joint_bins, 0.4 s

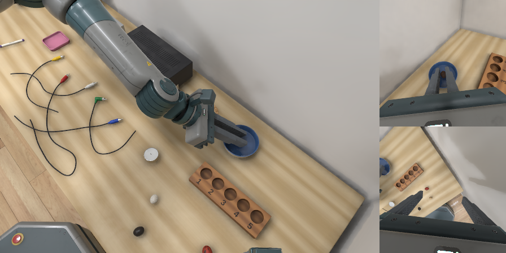R joints 97 2 -88 56 -86 96 -125, 722 31 225, 0 0 -100, 0 -100 0, 128. L joints 85 56 -113 96 25 -36 81, 776 395 34, 76 -3 -65, -3 -100 0, 17. Torso joints 662. Camera 653 92 611, -2 50 -86, 100 1 -1

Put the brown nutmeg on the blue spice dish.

128 128 128 128 128 128 128 255 128 128 128 128 128 128 128 68 128
